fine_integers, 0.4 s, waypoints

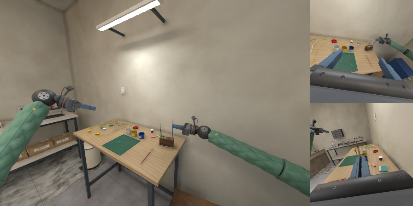R 800 -401 175, 72 69 1, 69 -72 0, 4. L 857 138 344, 25 -90 -36, -94 -31 13, 110. Camera 150 -32 492, 93 -31 -19, -32 -95 0
79977,-40052,17508,-17631,-7052,-17821,446,85720,13823,34401,17663,-11656,10871,11000

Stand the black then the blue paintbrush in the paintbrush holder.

79960,-40091,16389,-17627,-7054,-17819,34,85719,13812,34400,17652,-11654,10887,11000
